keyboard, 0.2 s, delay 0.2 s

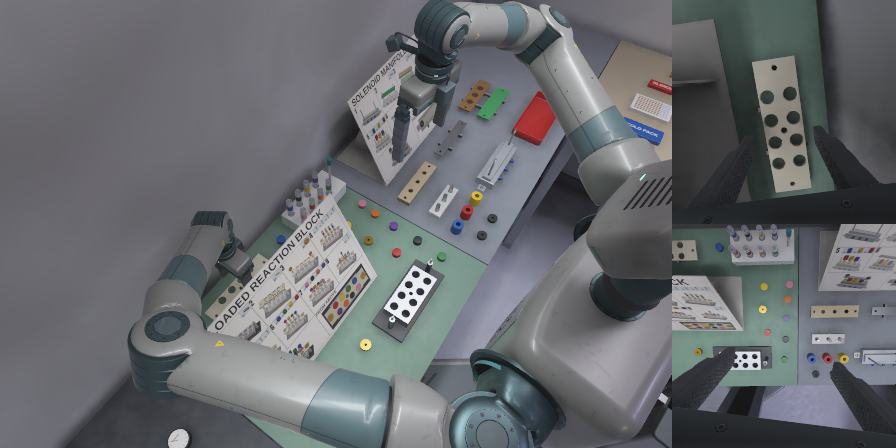R 166 695 653, 0 100 0, 70 0 71, 128. L -268 1031 478, 0 100 0, -81 0 58, 78. Base. Camera 1095, -1 85 53, 100 1 0

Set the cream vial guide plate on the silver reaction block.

L> a1 f10
